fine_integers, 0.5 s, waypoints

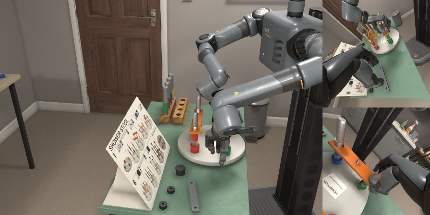R 350 118 169, 2 0 -100, -100 9 -2, 44, tips 17 16 124, 26 77 124, 6 77 125, -13 40 66. L 480 401 232, 0 1 -100, -1 100 1, 51, tips 17 -13 124, 27 -80 125, 6 -80 124, -13 -40 67. Base. Camera 801 1314 916, -12 -88 -46, -99 15 -3
34952,11766,16927,-21140,23028,-132,4431,1706,1617,12359,2627,7682,12446,560,7715,12474,-1310,4014,6642,48037,40056,23197,121,-31379,-131,5059,1667,-1305,12351,2657,-8005,12464,560,-8024,12446,-1309,-4008,6680,0,0,0

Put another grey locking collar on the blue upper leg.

35054,12035,17051,-29956,9260,-75,4431,1722,1632,12360,2629,7720,12443,560,7788,12470,-1336,4079,6567,48005,40056,23204,121,-31380,-116,5099,1678,-1295,12352,2629,-8004,12463,560,-8013,12443,-1332,-4003,6607,2,0,-5
